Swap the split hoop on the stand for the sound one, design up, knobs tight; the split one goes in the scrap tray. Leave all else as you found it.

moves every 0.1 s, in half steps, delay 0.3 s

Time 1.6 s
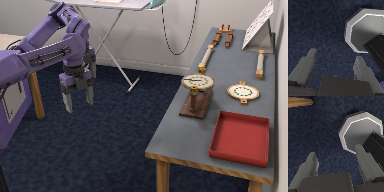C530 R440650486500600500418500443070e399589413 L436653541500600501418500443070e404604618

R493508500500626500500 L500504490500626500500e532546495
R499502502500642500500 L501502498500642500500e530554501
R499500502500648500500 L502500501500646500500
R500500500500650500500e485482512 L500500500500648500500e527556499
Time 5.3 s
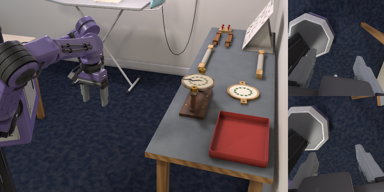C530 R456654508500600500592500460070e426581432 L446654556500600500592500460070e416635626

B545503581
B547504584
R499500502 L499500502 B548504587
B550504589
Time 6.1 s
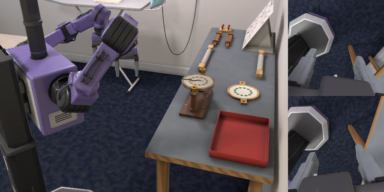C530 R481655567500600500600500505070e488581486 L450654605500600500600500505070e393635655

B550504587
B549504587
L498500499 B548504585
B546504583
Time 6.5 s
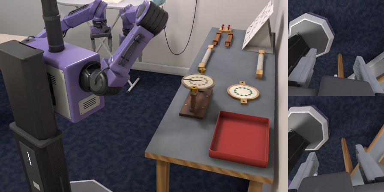C530 R482655604500600500595500530070e509581526 L443655632500600500595500530070e375635666

B544504578
B541504573
B538503568
B535503561
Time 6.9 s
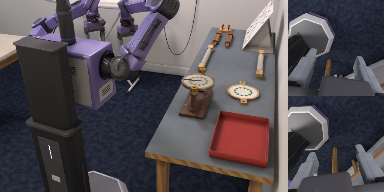C530 R475655636500600500586500552070e520581567 L430655655500600500586500552070e356636671

B532503556
B529502551
B525502542
R501500498 L501498498 B521502535
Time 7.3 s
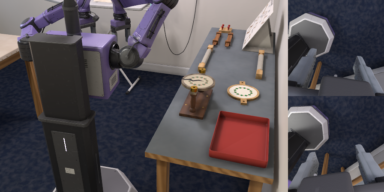C530 R465655659500600500575500566070e521581600 L417655670500600500575500566070e341636673

B517502529
R502500497 B512501522
L501500498 B508501514
R502498497
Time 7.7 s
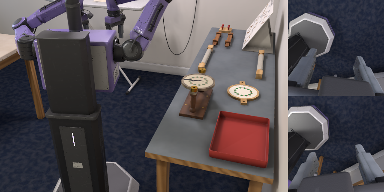C530 R457655673500600500567500574070e519581619 L408655678500600500567500574070e332635672

B502501502
B501501495
B503501489
L502500501 B504501481
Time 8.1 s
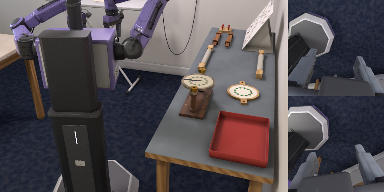C530 R455655675500600500566500575070e519581623 L406655680500600500566500575070e331636673

B506501474
B508501466
R503500499 B510501460
L502500501 B511501453
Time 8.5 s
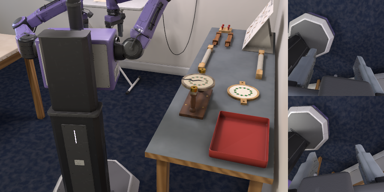C530 R459655675500600500569500573070e521581621 L411655681500600500569500573070e335636678

B512501446
B513500440
R501500498 B515500434
L503500499500502500500 B516500429
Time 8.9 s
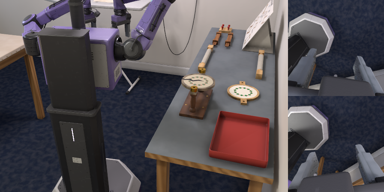C530 R470655674500600500576500564070e525581613 L422655686500600500576500564070e347635691

B518500424
B518500419
R501500498500502500500 B519499414
B520499409
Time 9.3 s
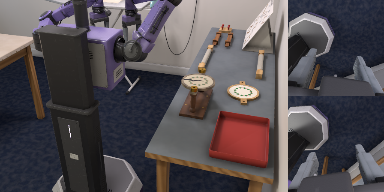C530 R485655670500600500586500550070e529581601 L441655690500600500587500550070e367636708

B521499407
B522499404
B522498401
B523498398
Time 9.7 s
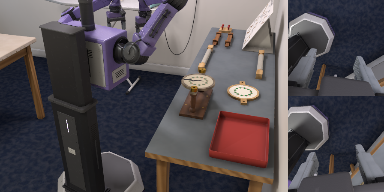C530 R504655662500600500596500529070e531581584 L465655691500600500596500530070e397636725

B523498397
B523498398
B523498397
B524498397
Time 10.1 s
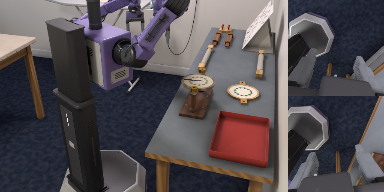C530 R523655647500600500600500505070e530581565 L492655685500600500600500505070e435636735

B524498397
R501500498 B524497398
B523497399
B522497403
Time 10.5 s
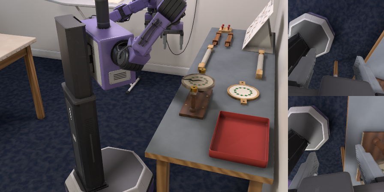C530 R537655628500600500598500479070e523581547 L517655672500600500598500479070e475636735

B521497407
B521498411
B521498415
B520498418
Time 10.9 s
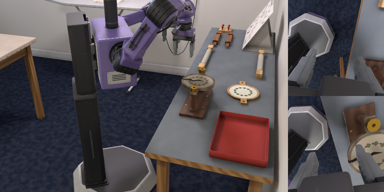C530 R546655605500600500589500454070e511581531 L538655653500600500589500454070e513636725

B519498421
B517498426
B516498432
R499498502 B515498437
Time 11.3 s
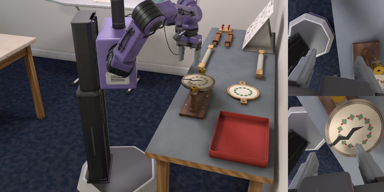C530 R549655584500600500577500436070e499581519 L553655633500600500577500436070e544636709

B514498443
B513498449
L499500502 B511499455
R499500502 B510499462
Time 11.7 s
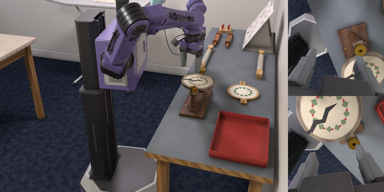C530 R548655568500600500564500423070e487581513 L560655615500600500564500423070e565636691

B508499467
R501500503500498500500 B507499473
B505499479
B504499485
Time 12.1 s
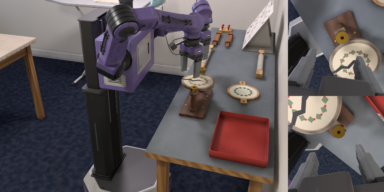C530 R546655557500600500555500416070e479581510 L563655603500600500555500416070e577636678

L501498503500498500500 B502499492
hold
hold
L499500502
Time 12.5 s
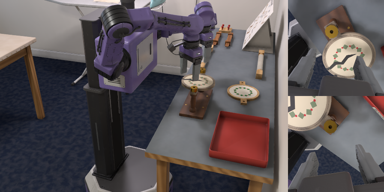C530 R545655553500600500551500414070e476581509 L564655598500600500551500414070e581636672

hold
R500500500
hold
hold
R506512506500498500482 L504512508500498500482 B500500500
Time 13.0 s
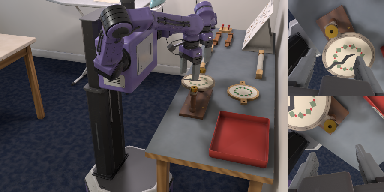C530 R545655553500600500551500414070e476581509 L564655598500600500551500414070e581635672

R514526512500496500500 L509526516500496500500
R524544521500494500500 L514546526500494500500
R531556529500492500500 L519558532500494500500
R530564530500492500500 L518564534500494500500
R526566525500492500500 L516566530500494500500
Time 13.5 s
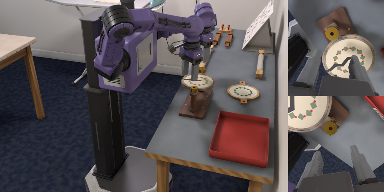C530 R546658555500600500553500415052e479581510 L565658600500600500553500415052e581638675

R518562517 L511560519
R510554510 L505554511
R504542505 L502542504
R502530501 L499530502
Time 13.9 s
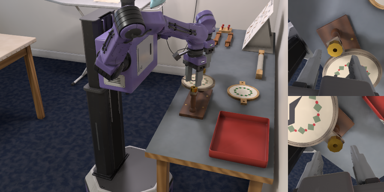C530 R551668559500600500557500418052e488583512 L568668605500600500556500417052e579648681

R500518500 L500518500
hold
hold
R500500500500498500460 L500500500500500500460
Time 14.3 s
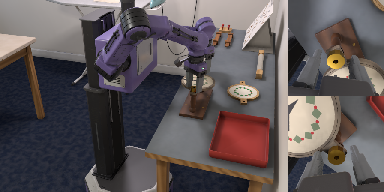C530 R552674560500600500557500418052e492585512 L568674606500600500556500417052e578653682

R500500500500498500460 L500500500500500500460
R500498500500500500466 L500500500500500500460
L500500500500500500470
R499498502500492500500 L500500500500492500500
